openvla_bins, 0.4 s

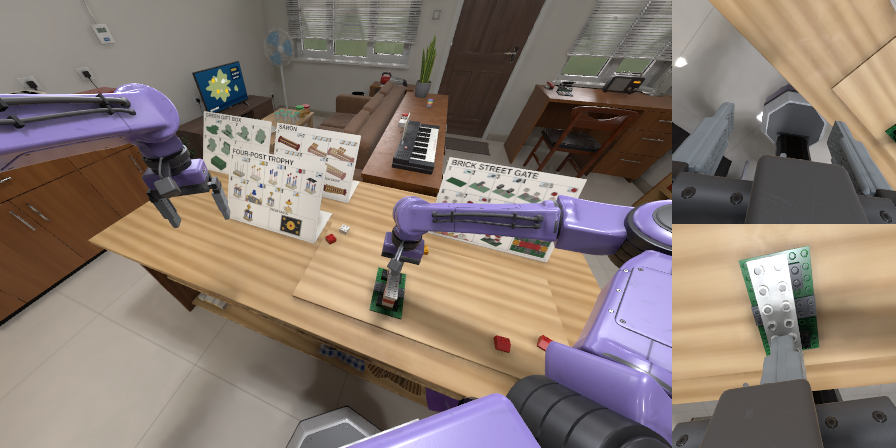R 168 130 636, 0 71 70, 95 21 -22, 0. L -300 -18 498, 0 71 70, 97 -18 18, 94. Base. Camera 671, 0 -71 -70

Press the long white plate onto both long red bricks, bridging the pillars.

128 118 119 128 128 128 0 128 128 128 128 128 128 255 128 128 128
